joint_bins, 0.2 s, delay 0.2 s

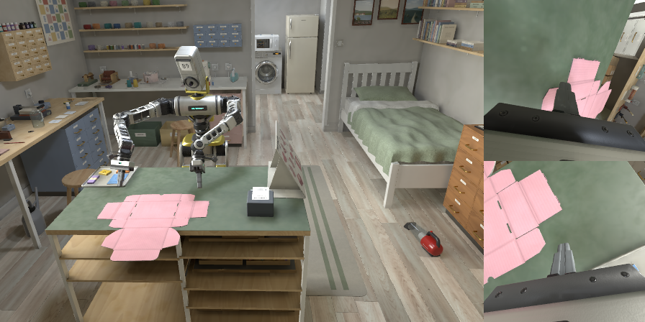R joints 85 49 -93 73 -114 59 -130, 633 -367 873, 50 -14 -85, -30 -95 -2, 0. L joints 92 5 -113 54 -111 53 -28, 682 48 876, 62 4 -78, 78 -6 62, 0. Torso joints 358. Base. Camera 2175 257 1704, -91 0 -42, 2 100 -3

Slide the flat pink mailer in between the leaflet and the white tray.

127 120 129 114 131 121 111 0 128 127 128 127 128 127 127 0 128 128 128 128
